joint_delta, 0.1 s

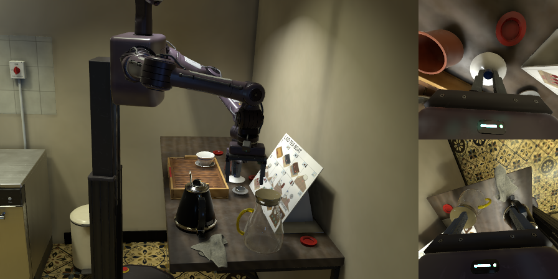R joints 105 69 -115 87 -79 5 18, 475 -449 1115, 0 0 -100, -100 1 0, 98. L joints 66 26 -103 73 -60 -14 -5, 479 139 886, 0 0 -100, 64 -77 0, 20. Torso joints 929. Base. Camera 379 -1665 1640, -2 95 -31, 100 4 6

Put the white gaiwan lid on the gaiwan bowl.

R500501500501500500500500 L522521514546465497524492 B500500500
